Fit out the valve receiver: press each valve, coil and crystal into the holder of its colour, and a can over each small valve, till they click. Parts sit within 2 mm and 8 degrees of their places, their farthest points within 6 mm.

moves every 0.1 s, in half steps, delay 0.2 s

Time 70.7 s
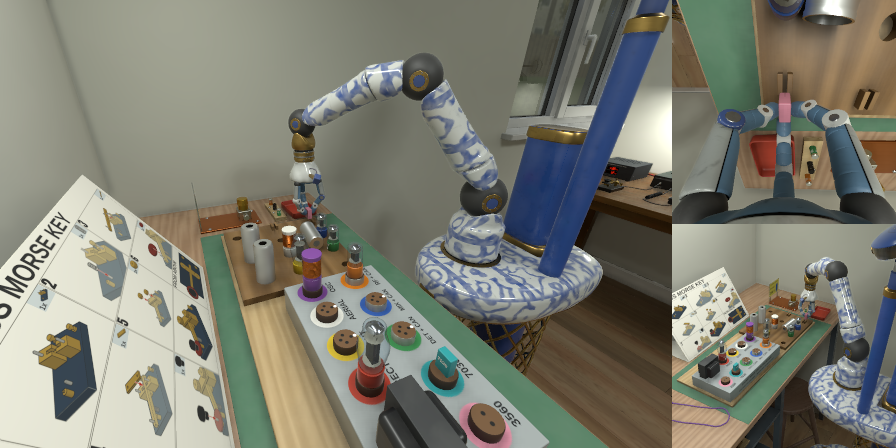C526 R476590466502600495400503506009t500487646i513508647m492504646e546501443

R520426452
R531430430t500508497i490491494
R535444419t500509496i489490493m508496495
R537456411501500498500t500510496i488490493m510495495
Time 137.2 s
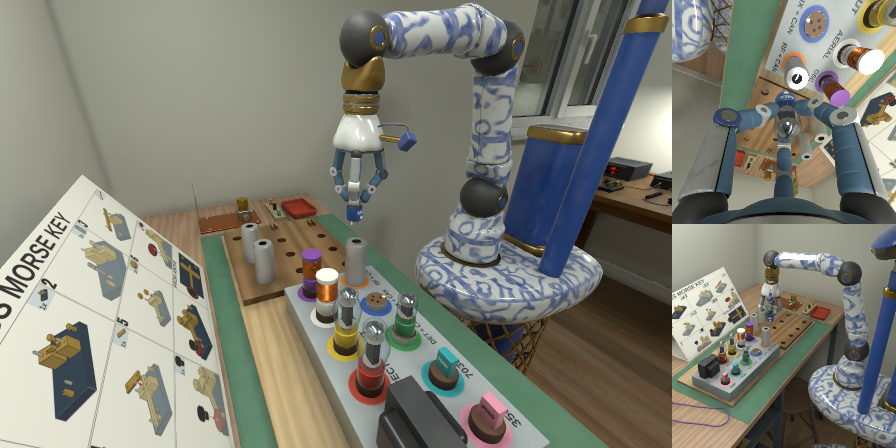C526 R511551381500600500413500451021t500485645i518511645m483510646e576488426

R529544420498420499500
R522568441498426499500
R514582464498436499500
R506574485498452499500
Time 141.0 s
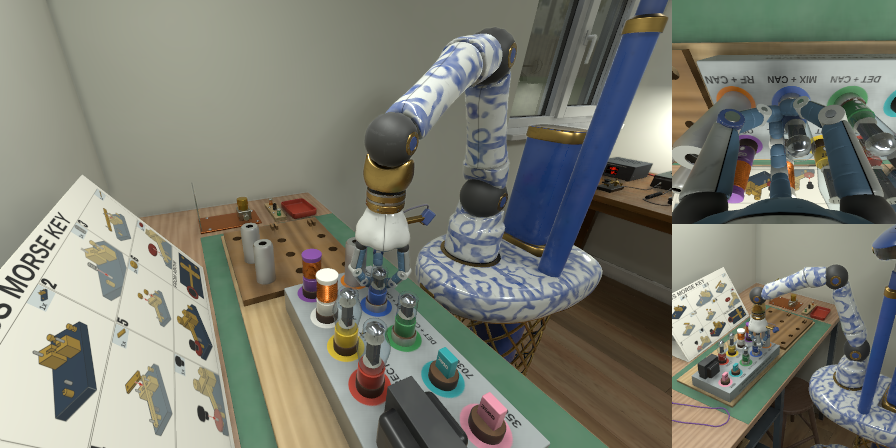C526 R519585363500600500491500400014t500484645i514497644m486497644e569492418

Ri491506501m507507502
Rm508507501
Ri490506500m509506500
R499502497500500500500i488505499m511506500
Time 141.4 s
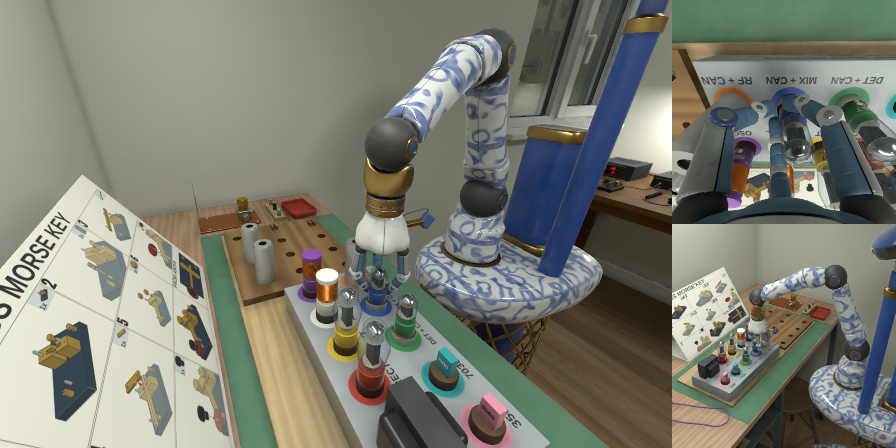C526 R519585362500600500491500400017t500480646i515497647m485496647e569492417

Rt500503499i488505497m511506498
Rt500519491i469494481m529495482
Rt500531481i456486462m543487463
Rt500531477i455485453m544486454
Rt500526482i461488463m538488464
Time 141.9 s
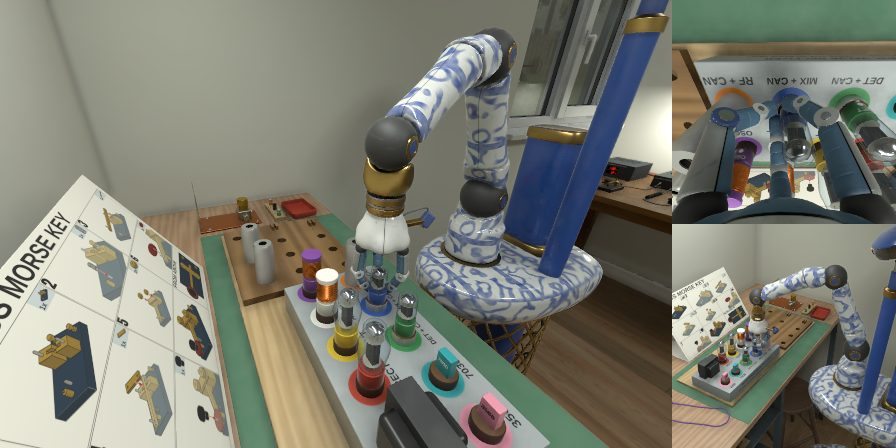C526 R519585363500600501491501400006t500488644i508494644m492494644e569492418

Rt500493503i499510503m500509503
Rt500495503i498509503m502509503
Rt500496503
hold
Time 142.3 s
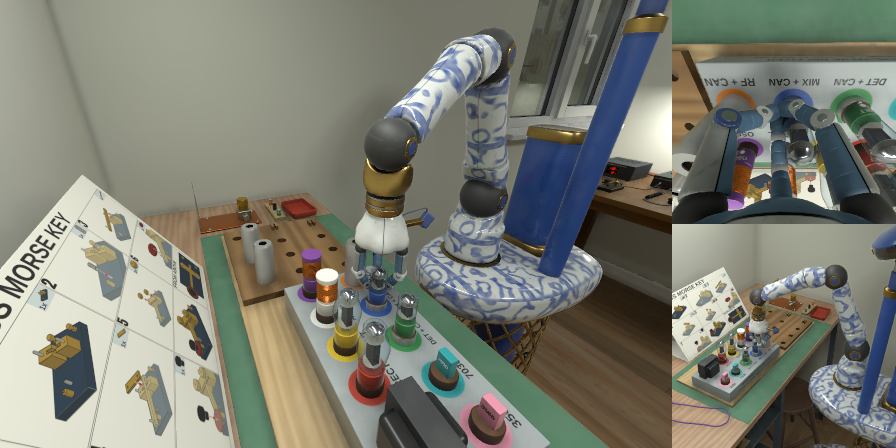C526 R519585363500600501491501400007t500485645i509495645m492496645e569492418

Rt500501500
Rt500503500
Ri496508501m504508501
Rt500503500
Ri501507501m498507501
R499500490t500497500i510513501m490513501
R498500492t500491499i516518500m483518500
R497498494497500501500t500486500i521523499m479522499
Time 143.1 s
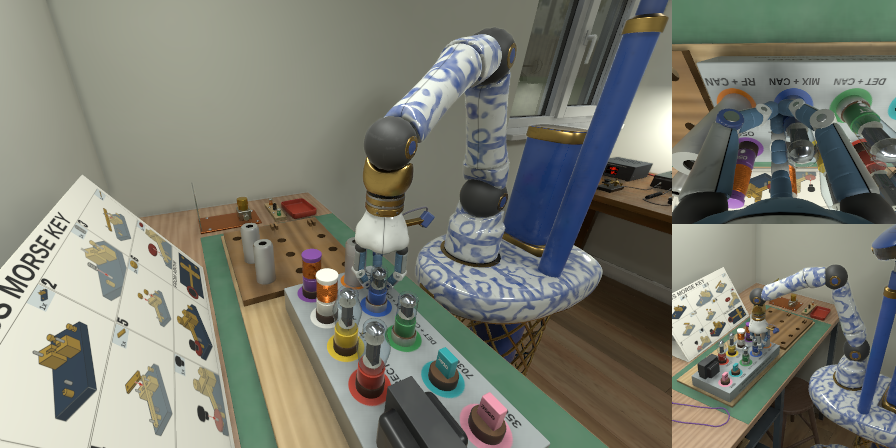C526 R519585363500600501491501400008t500485647i510496646m491496646e569492418

R497498494t500488500i518522498m482520498
R497498498i509516498m491512499
R497498498i499502501m501500501
R499498497i494495502m506495502
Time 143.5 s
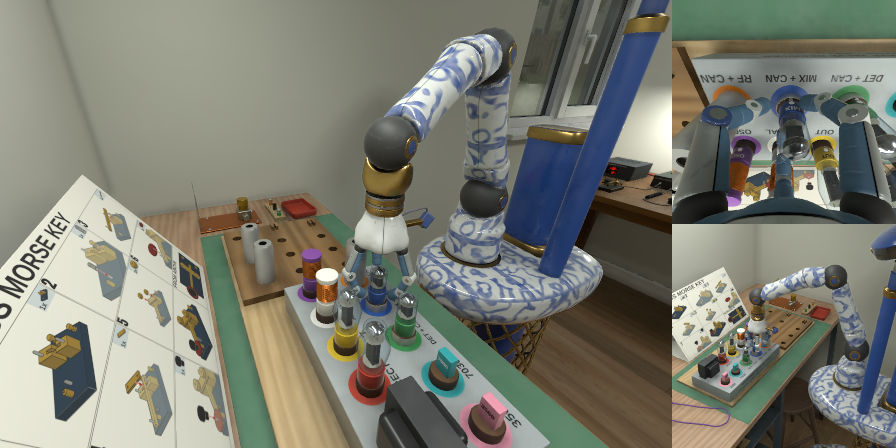C526 R518584362500600500491500400051t500471647i531519645m469519645e569492418

Ri494493502
R502500497i496495501m504496501
R502500497t500501500m502498500
R502500497
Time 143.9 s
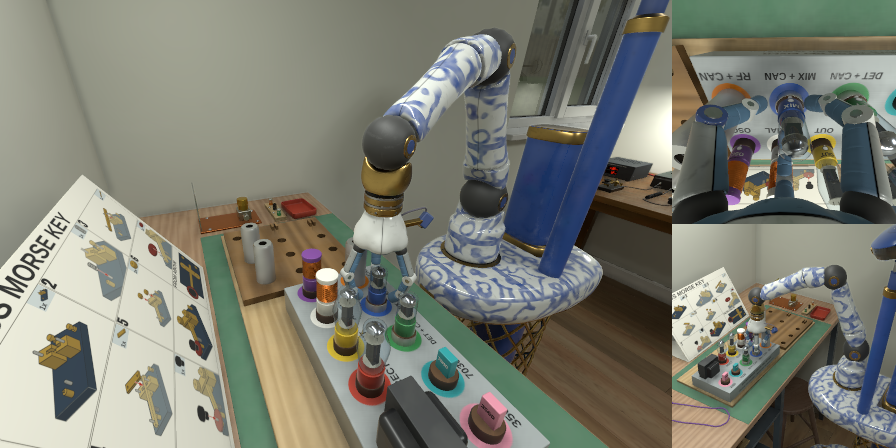C526 R518584362500600500491500400046t500470647i527516646m473516647e569492417

R503498495
R501498494
R500500496
R501500498
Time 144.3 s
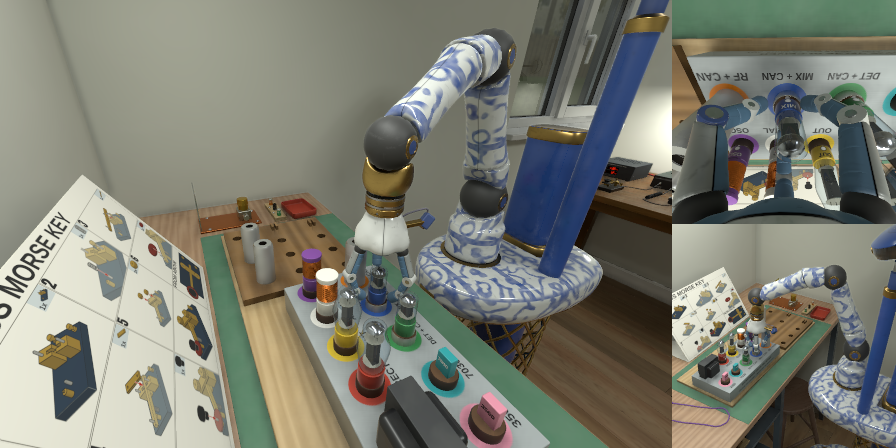C526 R519584361500600500491500400043t500471646i526515647m474515647e568493417

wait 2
R500500500
Rt500501500i499499500m501499500
R500490500t500503499i495498499m504498499
R500478500501500498500t500501500i499500500m501500500
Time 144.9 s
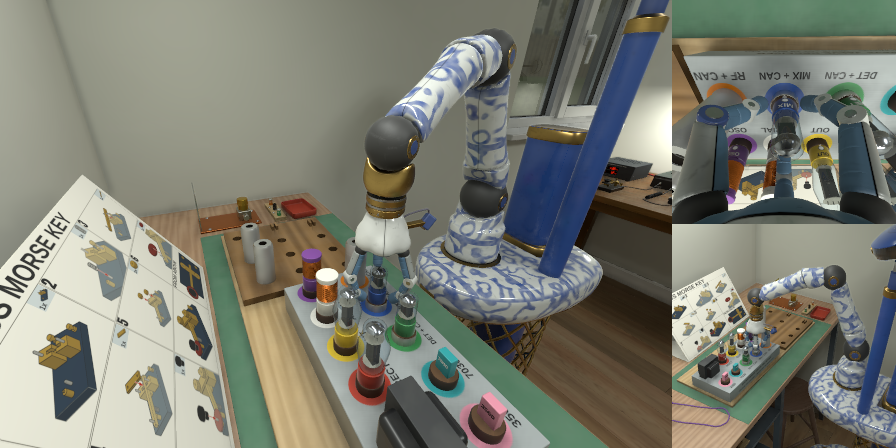C526 R519584360500600500491500400043t500471646i526515647m474515647e568493417

R500474500t500504500i496498500m504498500
R500476500i496498500
R500484500t500504500m504498500
R500494500t500504500i496497500m504497500
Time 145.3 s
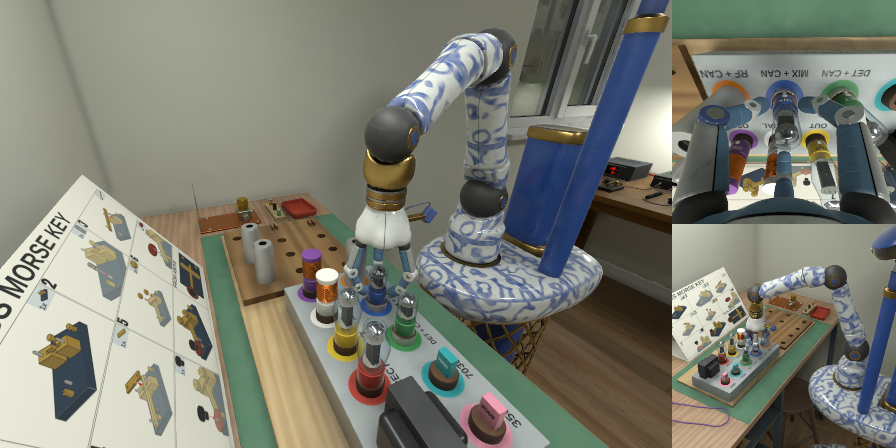C526 R519580360500600500491500400036t500474646i523513647m477513646e569492418

Rt500504500i496498500m504498500
Rt500504500i496498500m504497500
Rt500504501i500501500m500501500
Rt500501500i498499499m502499499
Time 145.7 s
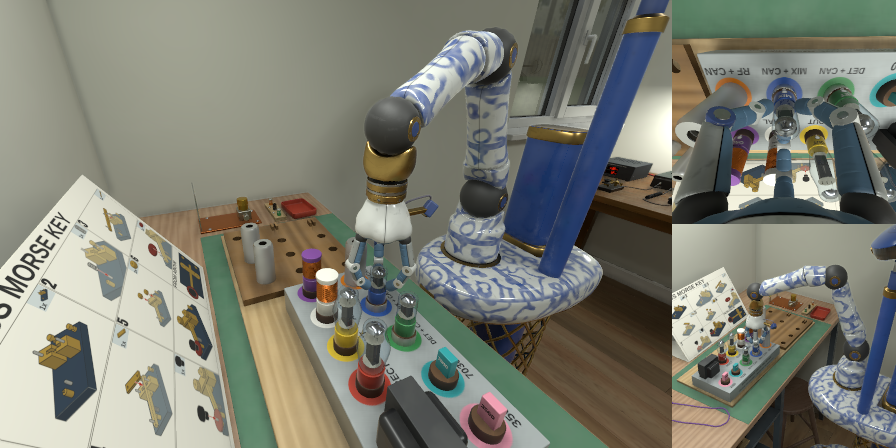C526 R519578360501600500491500400027t500479646i519511647m480511647e569492418

Rt500510495i485491492m515492492
R500500500t500519490i474485484m526485484
Rt500524486i468482478m532482478
R500502500m531483479
R502510501
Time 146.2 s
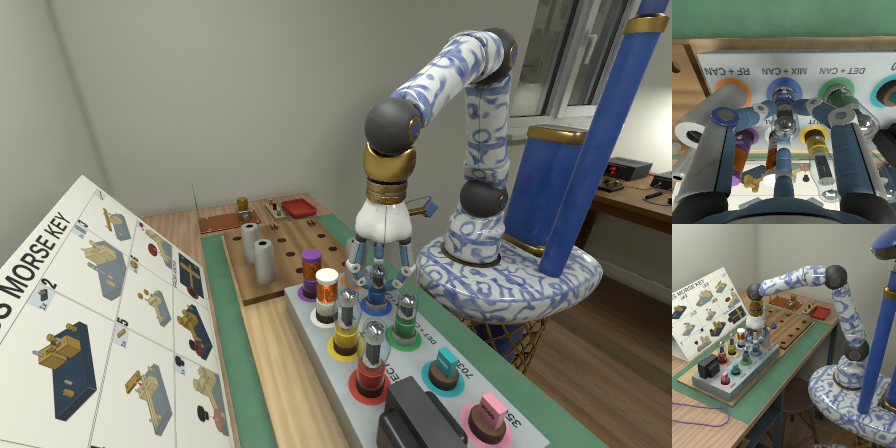C526 R519578360501600500491500400023t500482646i517510646m482510646e569492418

R502514501i470483479
R500518500t500522487
R500520500
R500520500
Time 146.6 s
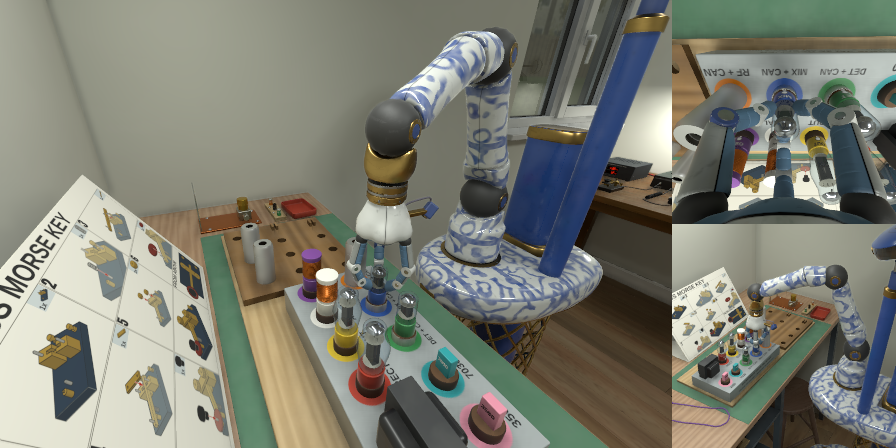C526 R519579360500600500491500400022t500482646i517509646m482509645e569492418

R500520500
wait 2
R500512500t500515493i479488489m521489489
R500504500t500504498i495497498m505497498
R500502500t500499500i500501500m500501500
Rt500499500i501501500m499501500
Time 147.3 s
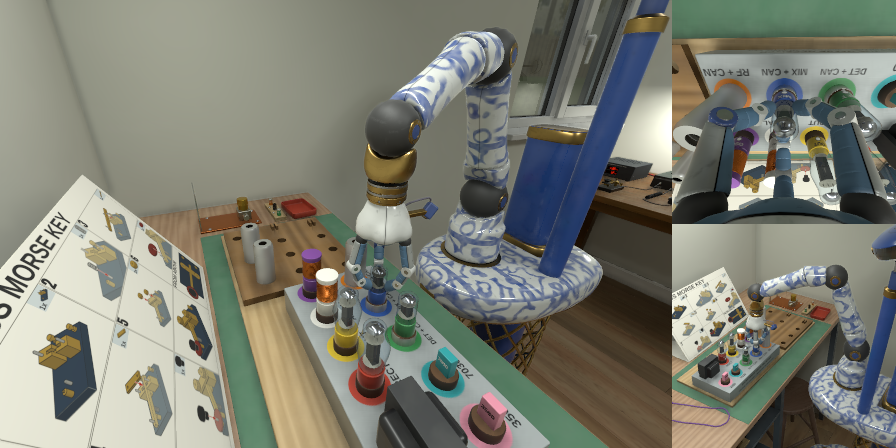C526 R519579360500600500491500400023t500481646i518509646m482509646e569492418

R500502500t500499500i501501500m499501500
Rt500498500i501501500m499501500
Ri501501499m499501499
hold
R500496500t500499500i502501500m499501500
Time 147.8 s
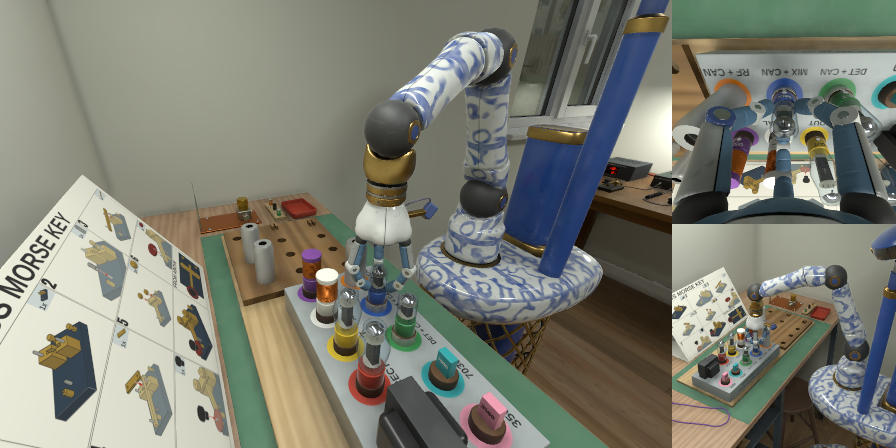C526 R519579360500600500491500400029t500478646i520511646m480511645e569492418

R500476500t500498500
R496454502499500502500t500497500i502501501m498502501
R483434513493500508500t500498501
R466424527487500515500t500498501i501501501
R450440543478500527500m499501501
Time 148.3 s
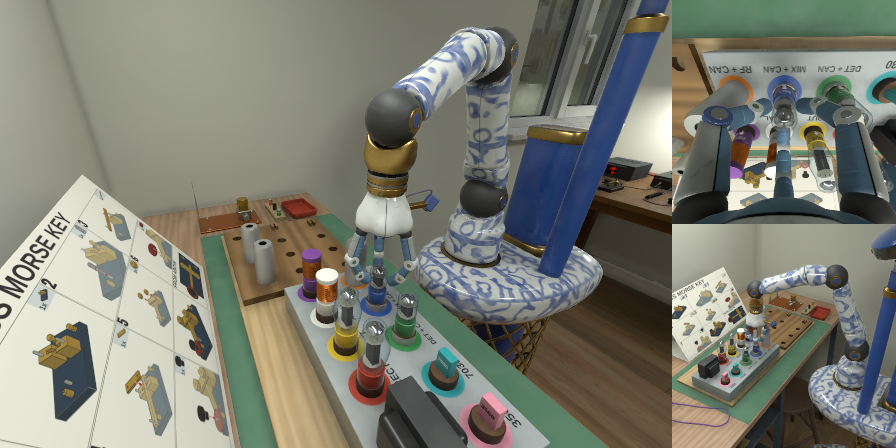C526 R518572361499600499492499400034t500475646i522512646m478512646e572491420

R438464552473500535500t500497500i503502500m497502501
R426480557477502537500t500491500i507504500m493505500
R420490560486502533500t500491500i508505500m492505500
R412498563496502523500m494503500
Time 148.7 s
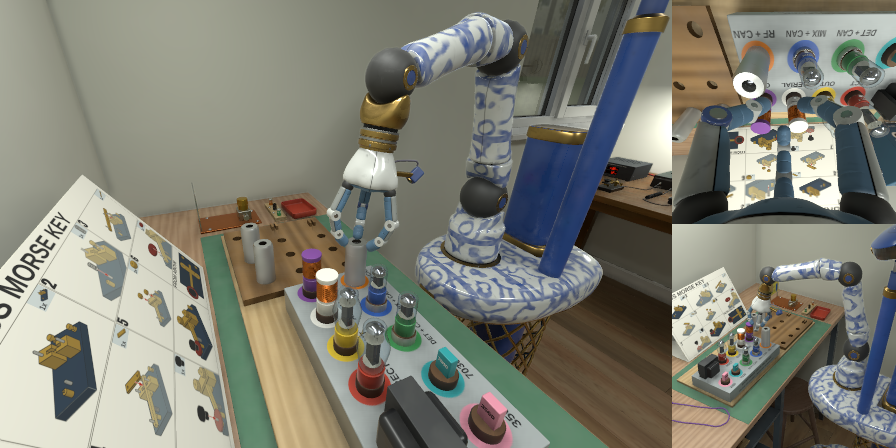C526 R506561370478596482493480402039t500472647i524514647m476514647e582487431

R411502564503502511500
R409510563508504507500
R411514564508504507500
R412516563508502502500
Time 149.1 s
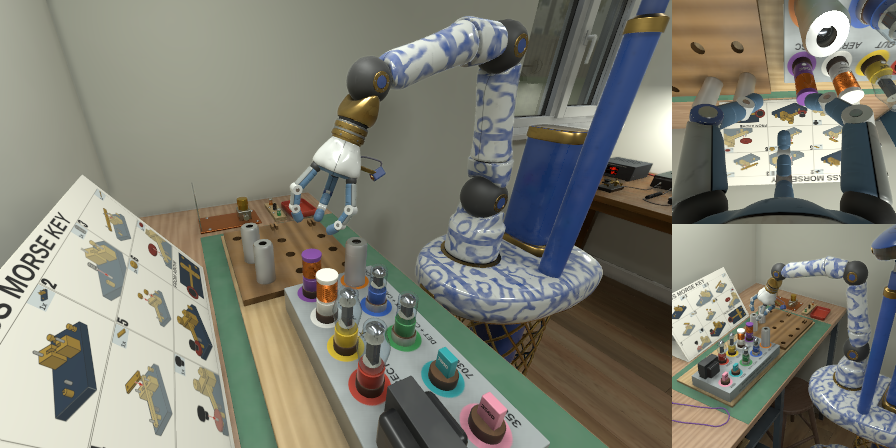C526 R486560383465591481495477403055t500465647i531518647m469517647e577488431

R412520563510502494500
R415522557516502477500
R419524553519502462500
R424528549517502457500
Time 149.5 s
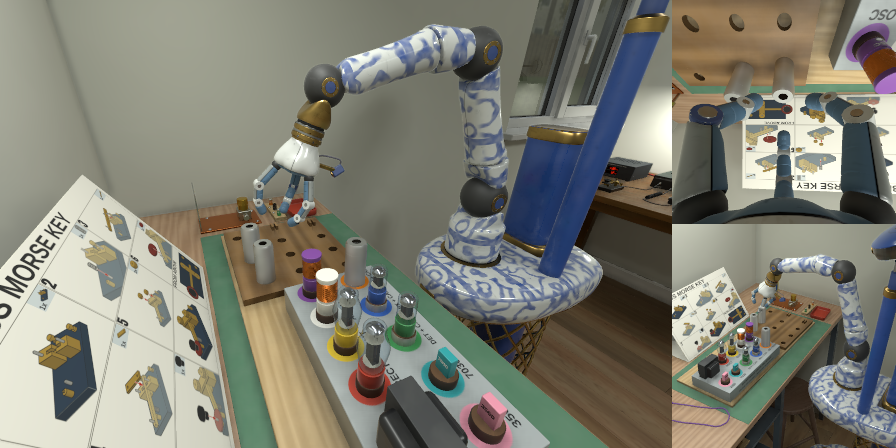C526 R466564397467594488493485401055t500464647i531518647m469517647e559494428

R433532545512502459500
R452534535507502472500
R471534523502502488500
R487522511502500497500
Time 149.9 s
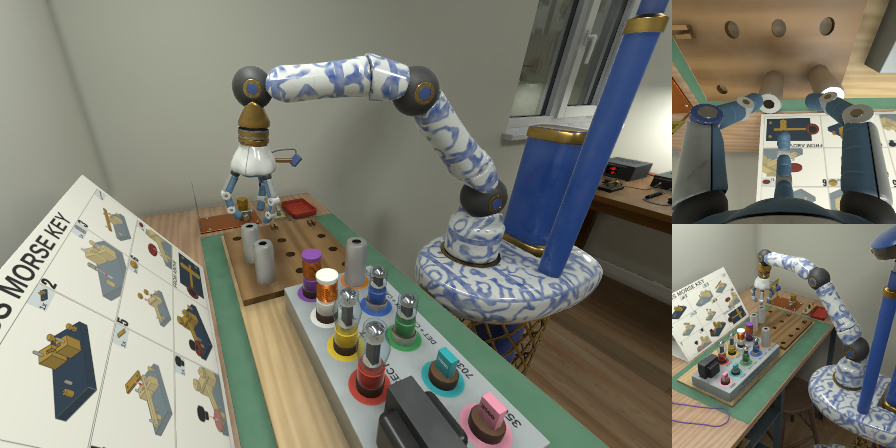C526 R451570408497600499490499401055t500464647i531518647m469517647e530516425

hold
hold
hold
hold
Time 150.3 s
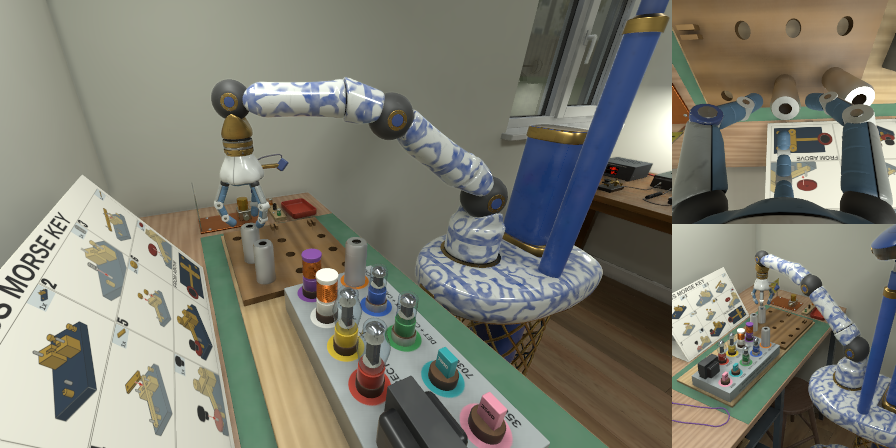C526 R449574410501600500490500401055t500464647i531518647m469517647e527520425

hold
hold
R499498497
hold
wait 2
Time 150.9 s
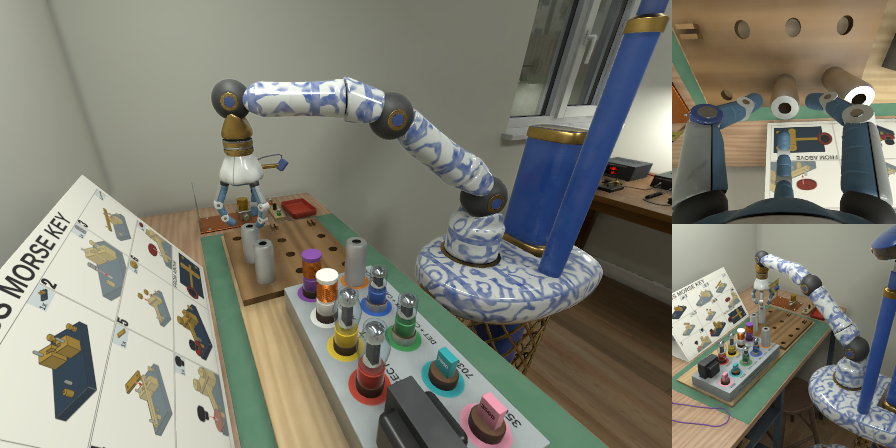C526 R449574410500600500490500401055t500464647i531518647m469517647e527520425

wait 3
R501512503
R501526503
R501530503
R500530500t500503500i497498500m503499500
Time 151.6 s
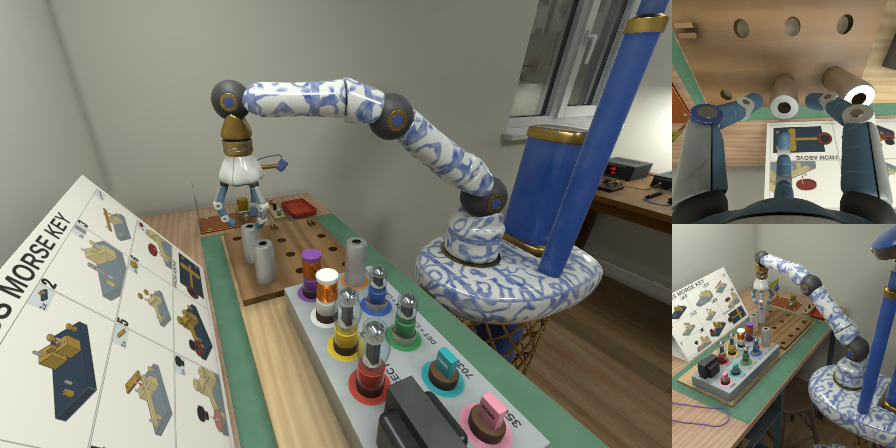C526 R449576410500600500490500401055t500464647i531518647m469517647e527520425

R500524500t500505500i495497500m504498500
R500518500t500505500m504498500
Rt500505500i495497500m504498500
Rt500505500i495497500m504498500
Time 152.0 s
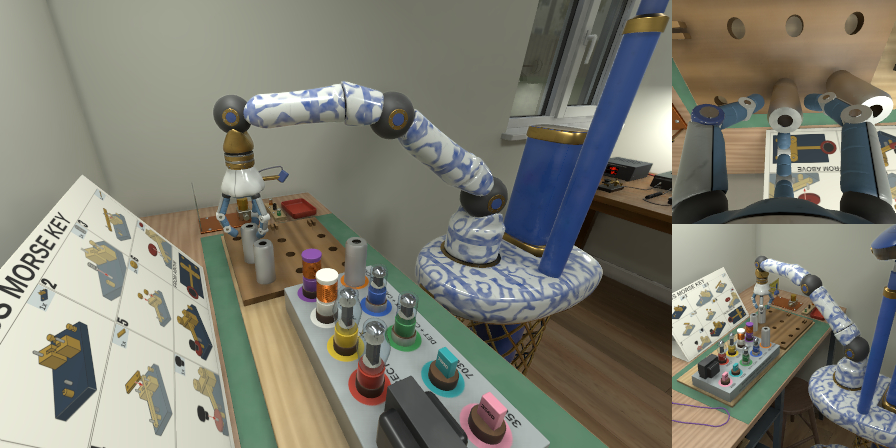C526 R448582410500600500490500401048t500468647i528516647m472516647e527520425

Rt500505500i495497500m504498500
Rt500501500i499499500m501499500
R500500500t500516494i480488490m520488491
Rt500530484i463479474m537479475
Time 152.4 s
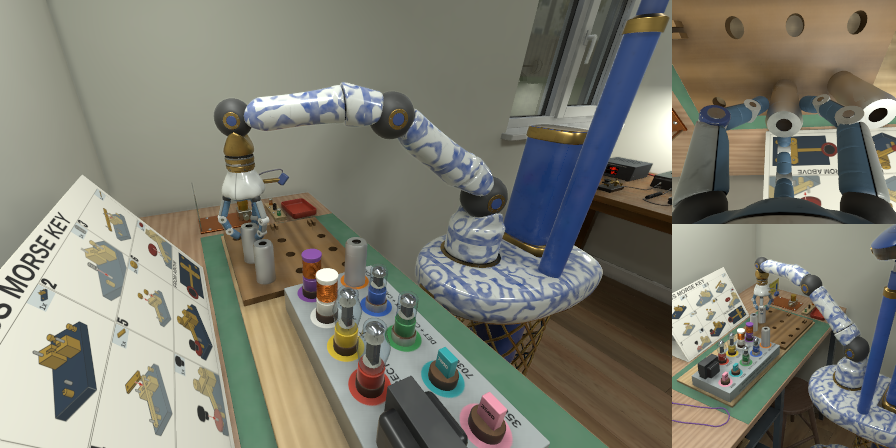C526 R448582410500600500490500401041t500472647i524514647m475515647e528520425

Rt500539474i455474459m545474460
Ri456475461
R500496500m544473461
R500476500t500536477
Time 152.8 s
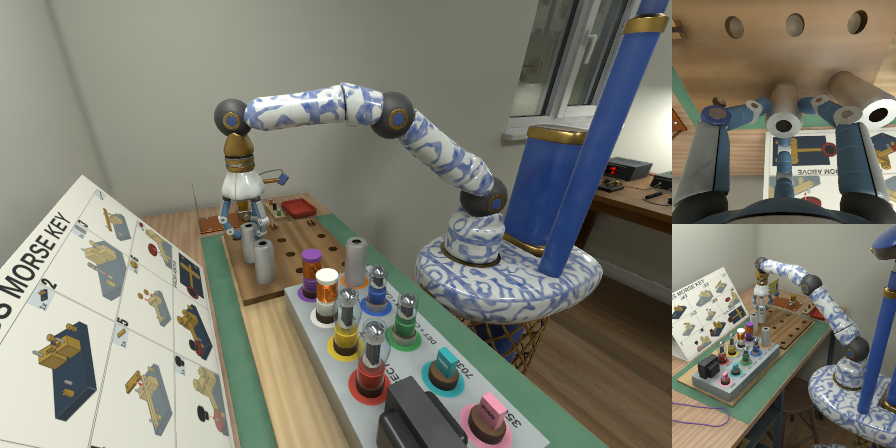C526 R448582410500600500490500401036t500475646i522513646m477515646e528520425

R503454499
R507430495
R514412487
R533416470
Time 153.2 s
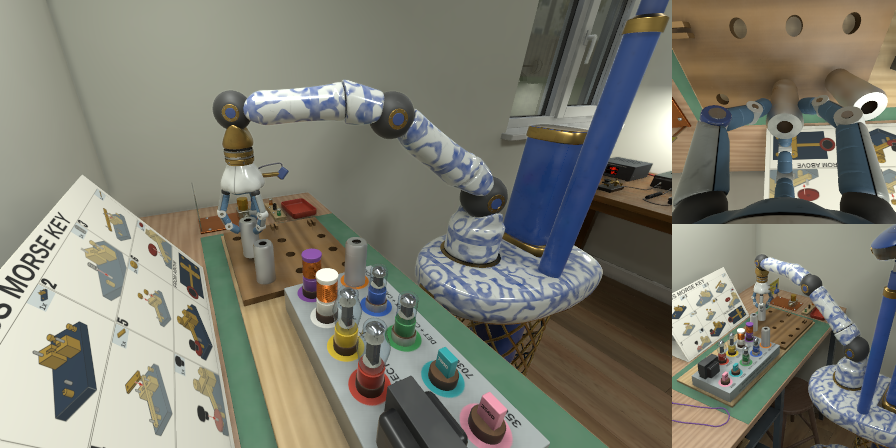C526 R449575410500600500490500401036t500476645i522514646m477515646e528519425

R554428453
R567440443
R571450439
R574458434
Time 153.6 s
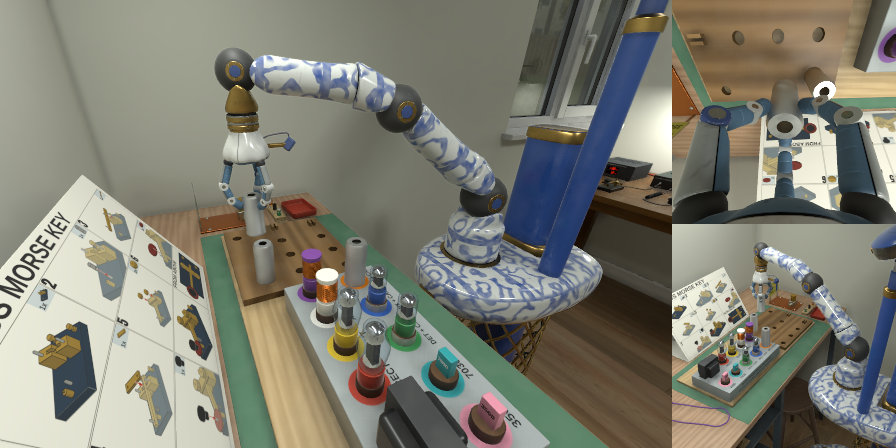C526 R458558402500600500490500401036t500476645i522514646m477515646e535512422

R577464433
R577470433
R580472432
R578476432500500500500m543471460
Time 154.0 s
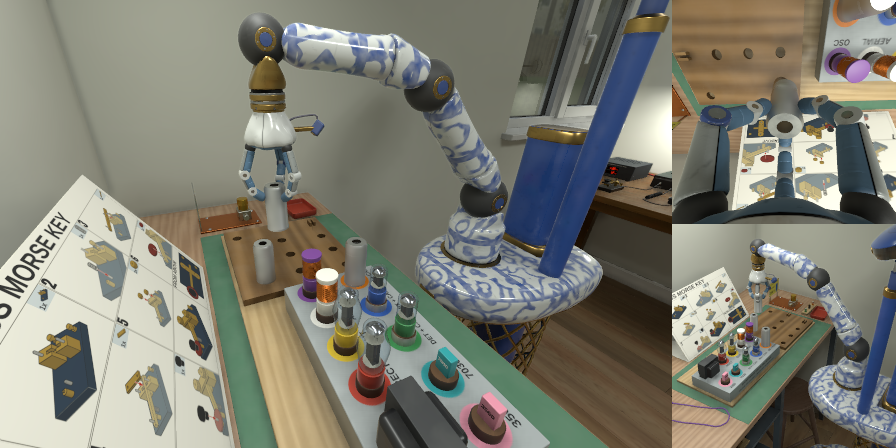C526 R474549388500600500490500401036t500476645i522514646m477515646e549502418

R578478432
R579482430
R581486431
R582490429
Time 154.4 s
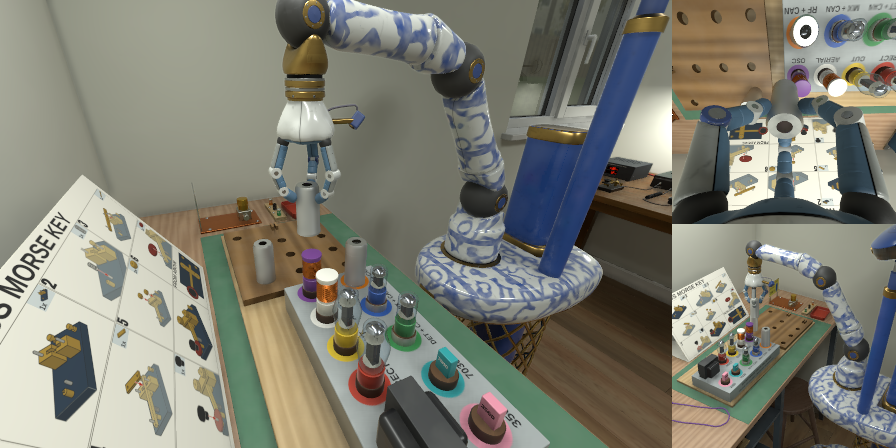C526 R492544373500600500490500401036t500475645i522514646m476515646e559497416

R581492431
R579498430
R579506430
R574518434
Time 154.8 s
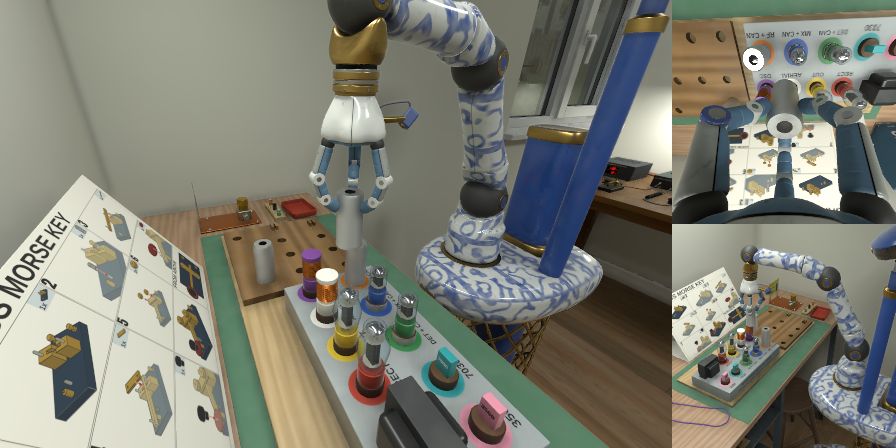C526 R510543357500600501490501401036t500475645i522514646m476515646e567495413

R568528442
R547534462
R525534480
R509522492
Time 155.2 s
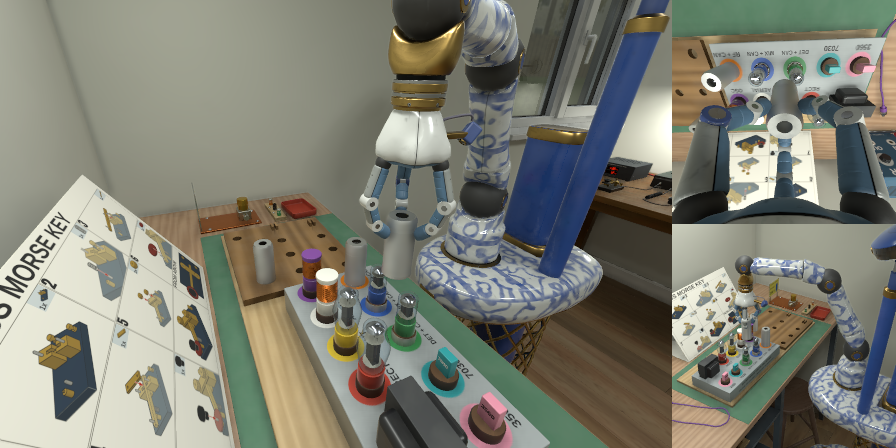C526 R526547344500600501490501401036t500475645i522514646m476515646e571495409

hold
hold
hold
hold
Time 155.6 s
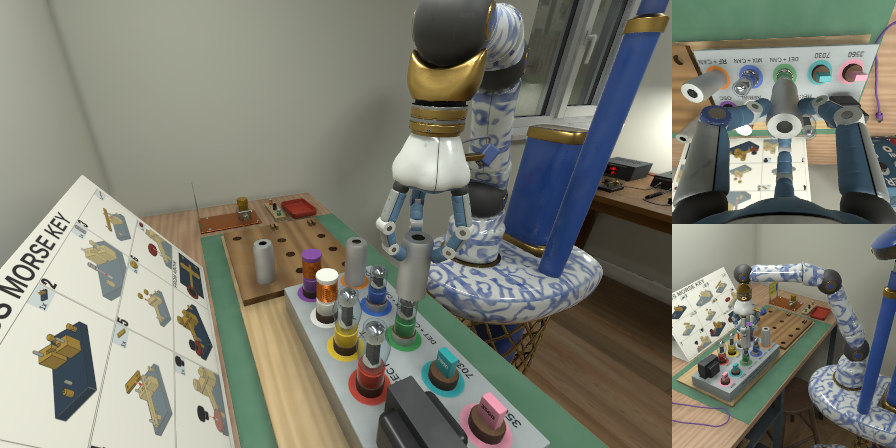C526 R528551342501600500490500401036t500475645i522514646m476515646e571495409

hold
R499500502499500502500
hold
hold
hold
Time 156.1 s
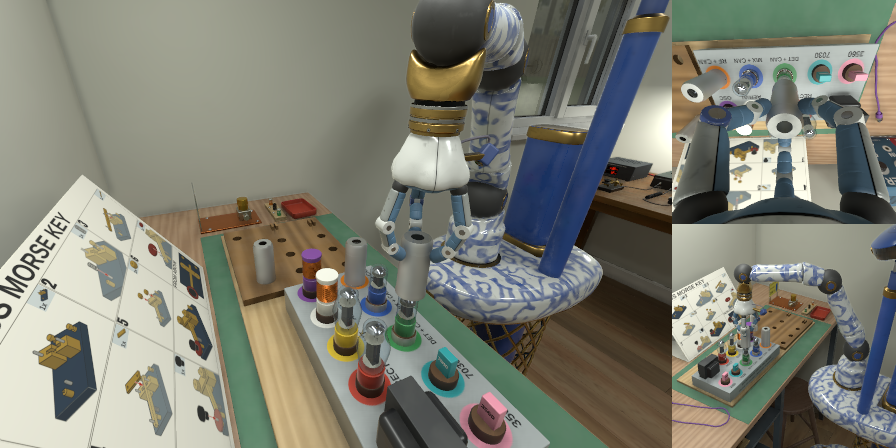C526 R528551342500600500490500401036t500475645i522514646m476515646e571494410

R500504500
R500512500
R500528500
R500544500
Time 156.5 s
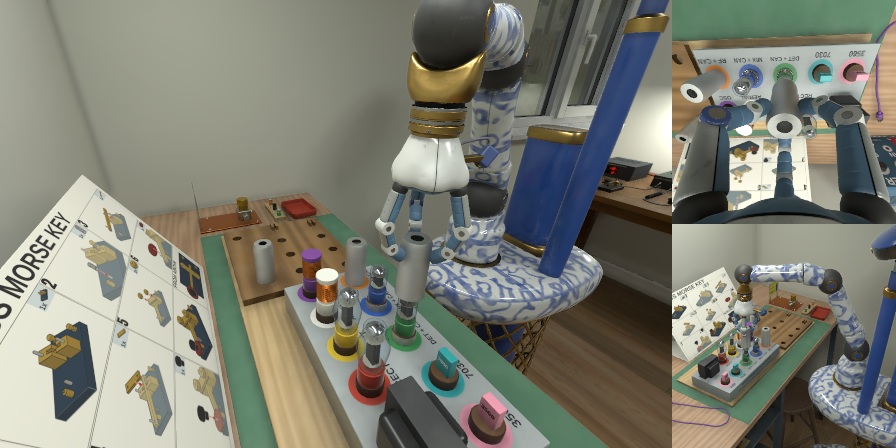C526 R528553342500600500490500401036t500475645i522514646m476515646e571494410

R500554500
R500556500t500535478i456475462
R502550501
R502542501
